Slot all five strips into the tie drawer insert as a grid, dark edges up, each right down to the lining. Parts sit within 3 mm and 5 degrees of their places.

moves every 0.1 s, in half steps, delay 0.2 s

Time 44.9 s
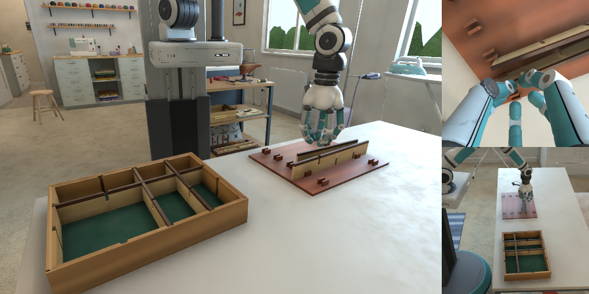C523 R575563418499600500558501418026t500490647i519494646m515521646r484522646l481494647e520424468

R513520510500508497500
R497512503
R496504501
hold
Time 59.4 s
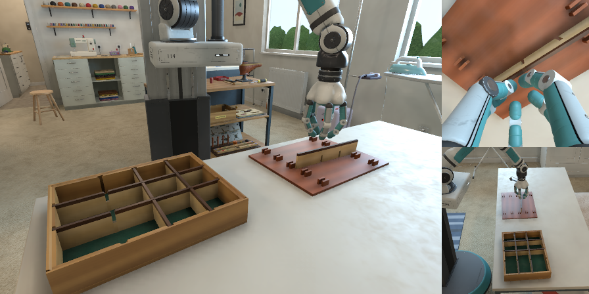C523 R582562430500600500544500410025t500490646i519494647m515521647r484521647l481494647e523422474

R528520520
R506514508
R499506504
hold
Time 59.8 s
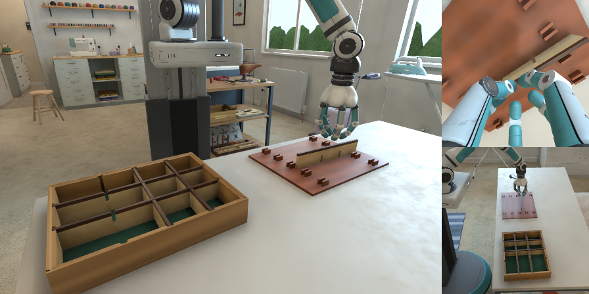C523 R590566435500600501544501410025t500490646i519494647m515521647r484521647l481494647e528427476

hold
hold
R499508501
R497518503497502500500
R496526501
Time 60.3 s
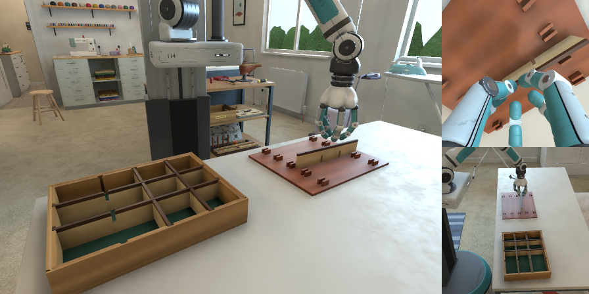C523 R590566435500600501544501410025t500490646i519494647m515521647r484521647l481494647e528427476

R496528501
R496530501
R497528503
R499522501
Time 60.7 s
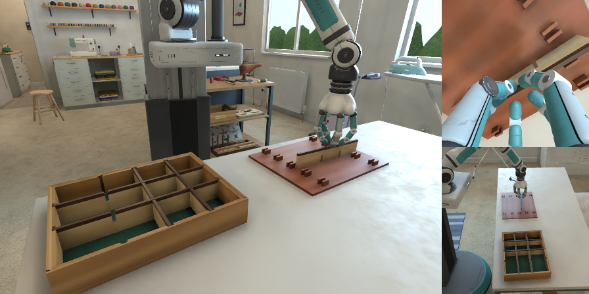C523 R590572435500600500543500410025t500490646i519494647m515521647r484521647l481494647e530431475

R499514501
R499506501
hold
hold
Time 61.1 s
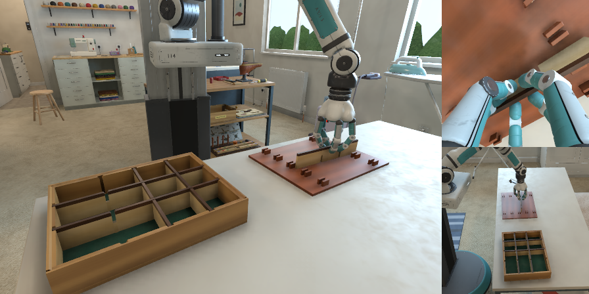C523 R590576435500600500543500410025t500490646i519494647m515521647r484521647l481494647e531434474

Rt500503500i496501500m498497500r502497500l503501500
R496500501t500504500i495502500m497495500r503496500l505502500
R496500501500498500500t500504500i494502500m497495500r503496500l505502500
Rt500504500i494502500m496495500r503496500l505502500
Ri494502500m496495500r503496500l505502500
Ri493502499m499499500r503495500l506502500
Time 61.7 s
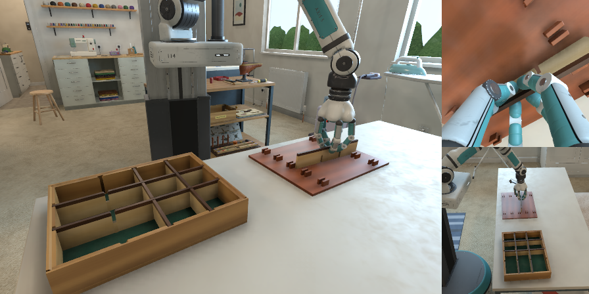C523 R590576435500600500544500410016t500494647i515496647m513517647r487518647l485495647e531434474

Ri492502499m500499499r502497500l507502499
Ri490503500r500500499l508503499
Rr500500499l510503500
R499498501t500511493i481506486m490486491r510486491l518506488
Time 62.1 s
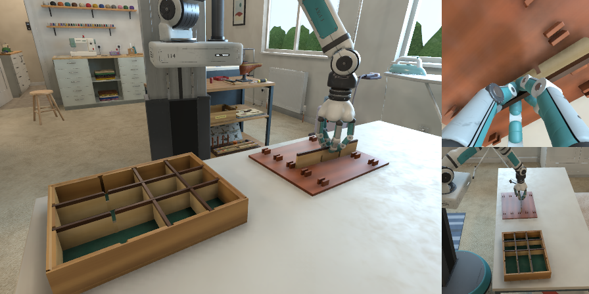C523 R590576435500600500544500410013t500495647i512496650m511516648r489516648l487496649e531434474

R499490501t500521486i468510472m482475481r518474481l531510474
R497480503t500527478i461512459m478469471r522468470l538512460
R497460503t500525480i462512463m482470473r518469472l537511464
R497442503m484470473
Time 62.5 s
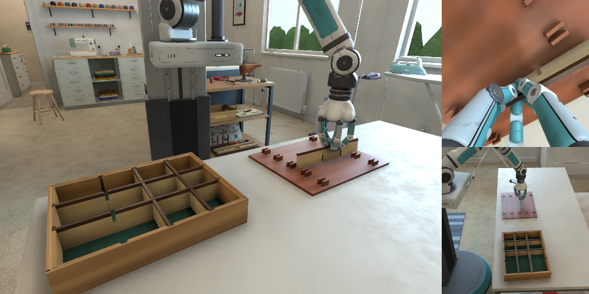C523 R590574435500600500544500410006t500498645i510498649m506514645r493514646l490498649e531432475

R494428500r517469473l536510466
R484424496500496500500m485469474
R452434478500486500500
R416454462501474501500
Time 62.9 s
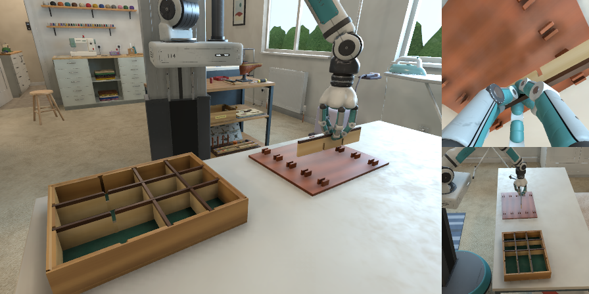C523 R589562435500600500544500410005t500499645i509499648m506514645r493514645l491498648e525423477

R397476451501468501500
R391492448500466500500m486468474r516468472
R388500448500466500500
R389500447499464501500
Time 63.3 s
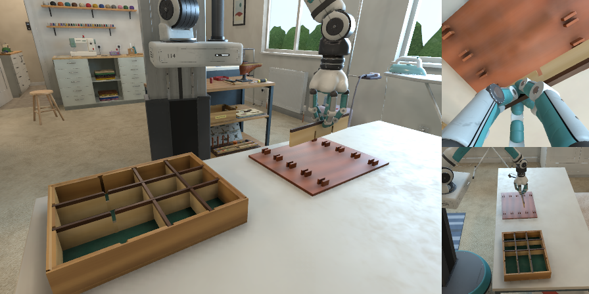C523 R572553426500600501561500420005t500499645i509499648m506514645r493514645l491498648e514414474

R389498447499464501500
R391500448499464501500
R390500449500464500500
R388500448500464500500m487468474r515468473
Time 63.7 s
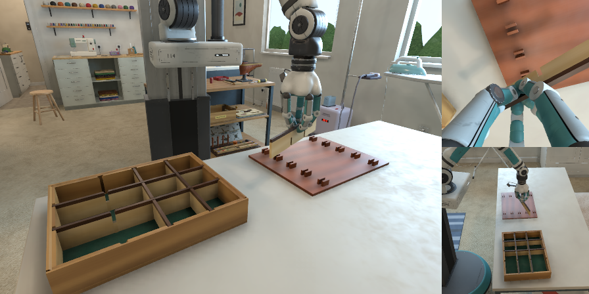C523 R549553414500600500579500439005t500499645i509498648m506514645r493514645l491498648e503410468

R389500447499464501500
R389500447499464501500
R391498448499464501500
R391498448499466501500m488468475r515467473
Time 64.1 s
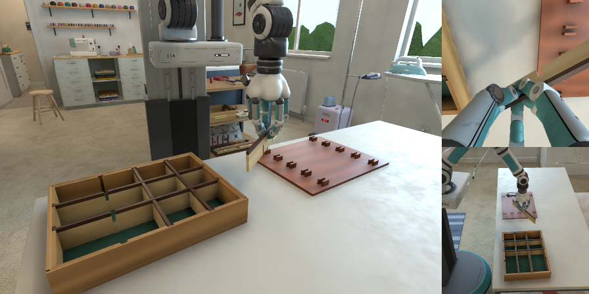C523 R526553402500600501592500462005t500499645i509498648m506514645r493514645l491498648e491409462

R389500447499464501500
R389500447499464501500
R388500448499464501500
R390500449500464500500t499524480m489467475r514467473
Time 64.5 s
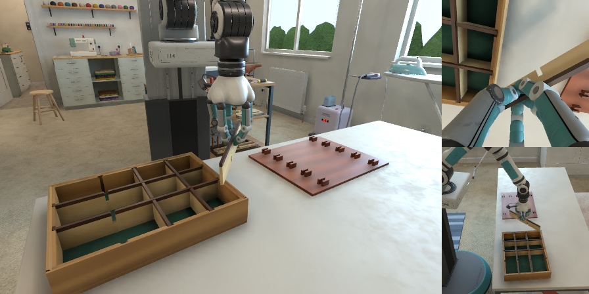C523 R502553390500600500599500487005t500499645i509498648m506514645r493514645l491498648e480410457

R390502449500464500500
R389500447499464501500
R389500447499464501500
R391500448499464501500t499525480m490468476r513467474
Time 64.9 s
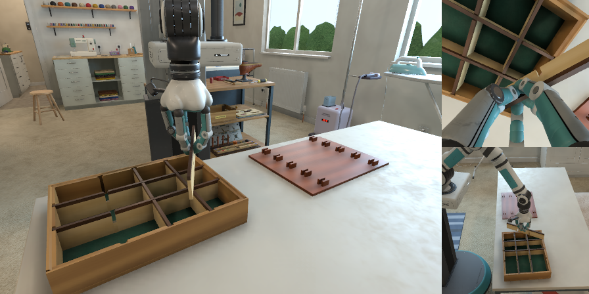C523 R479553379500600501599499513005t500498645i509498648m506514645r493514645l491498648e469413451

R392502449499466501500
R394506451499466501500
R408516456500470500500
R428526468500476500500
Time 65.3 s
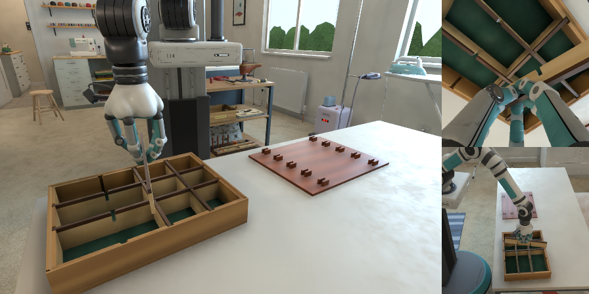C523 R456553367500600500593500538005t500498645i509498648m506514645r493514645l491498648e458420445

R460526483499486501500t499525480m491467476r512467474
R486520497
R500510503
hold
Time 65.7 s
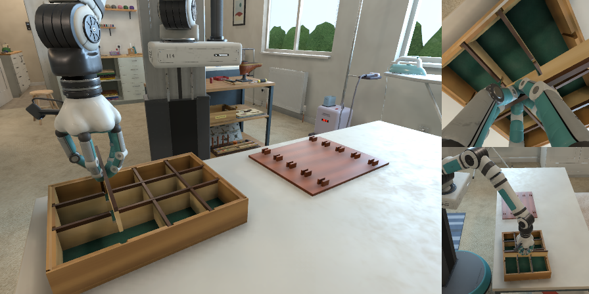C523 R443558361500600501586500551005t500498645i509498648m506514645r493513645l491498648e453426441

Rt499525480m492467477
hold
R500502503
R501506504494498503500t499525480m493467477r511467475
R500510506490496504500
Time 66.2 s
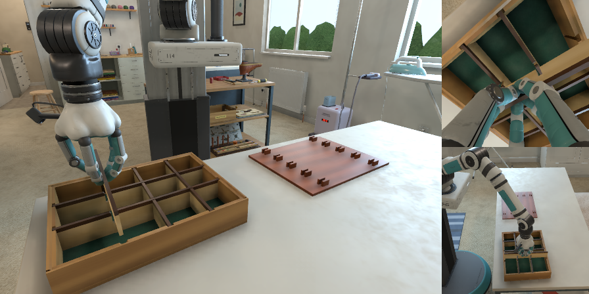C523 R443559361499600500586500551005t500498645i509498648m506514645r493513645l491498648e453427441

R501512507
R501514504
R500516503t499525479r510467475
R499518501
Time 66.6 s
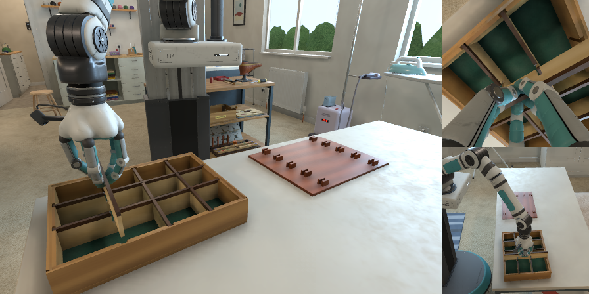C523 R443562361498600496585504552005t500498645i509498648m507514645r493513645l491498648e454426441

R499520504
R499522504t499525479m494467478
R500524503
R500528503
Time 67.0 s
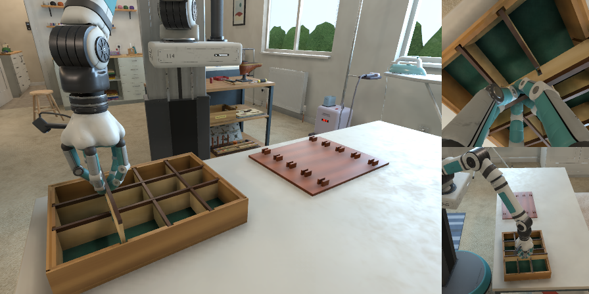C523 R443566361498600496585504552005t500498645i509498648m507514645r493513645l491498648e453429440

R500528503
R500526503t499526479m495467478r509467476
R499526504
R499524504
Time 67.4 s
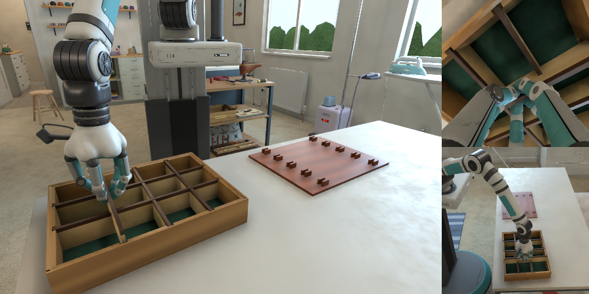C523 R443571361498600496585504552005t500498645i509498648m507514645r493513645l491497648e453433437

R500518503
R500514503t499526479m496467478
R500508503t499526479
Rt499526479
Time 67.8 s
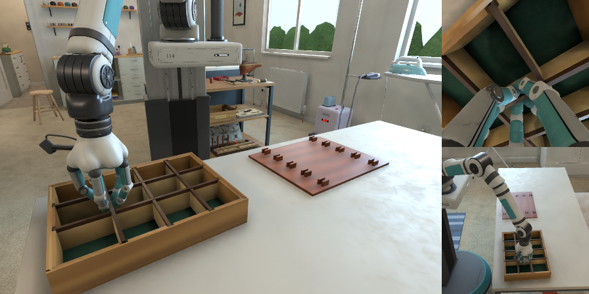C523 R443576361498600496585504552005t500498645i509498648m507514645r493513645l491497648e453436436

Rt499526479r508467477
Rt499526479m497467479
Rt500510493i479506484m501486493r502485491l519506485
Rt500495500i506497501m504505500r496505500l494497501
Rt500494500i506497501l494498501
Rt500497501i506498501m504505500r496505500l494498501
